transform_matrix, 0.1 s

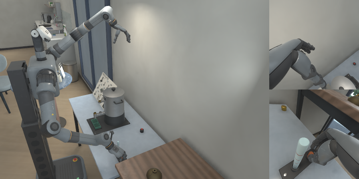R 471 -471 48, 21 16 -96, 59 -81 -1, 19, tips 17 30 124, 25 65 125, 6 66 124, -13 40 67. L 632 -24 779, 0 0 -100, -100 0 0, 96, tips 17 13 122, 29 -106 123, 6 -107 125, -18 -107 121. Base. Camera 174 -1391 1115, 34 82 -46, 93 -38 2
right matrix: 0.778 0.592 0.213 0.471 0.568 -0.806 0.164 -0.471 0.269 -0.007 -0.963 0.048; gripper: 0.019; thumb: 0.017 0.030 0.124; index: 0.025 0.065 0.125; middle: 0.006 0.066 0.124; ring: -0.013 0.040 0.067
left matrix: 0.000 -1.000 0.000 0.632 -1.000 0.000 -0.001 -0.024 0.001 0.000 -1.000 0.779; gripper: 0.096; thumb: 0.017 0.013 0.122; index: 0.029 -0.106 0.123; middle: 0.006 -0.107 0.125; ring: -0.018 -0.107 0.121
base: 0.000 0.000 0.000

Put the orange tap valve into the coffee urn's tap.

right matrix: 0.778 0.591 0.214 0.473 0.568 -0.806 0.164 -0.469 0.270 -0.007 -0.963 0.034; gripper: 0.010; thumb: 0.017 0.035 0.124; index: 0.025 0.060 0.125; middle: 0.006 0.062 0.124; ring: -0.013 0.041 0.067
left matrix: -0.001 -1.000 0.000 0.632 -1.000 0.001 -0.001 -0.024 0.001 0.000 -1.000 0.779
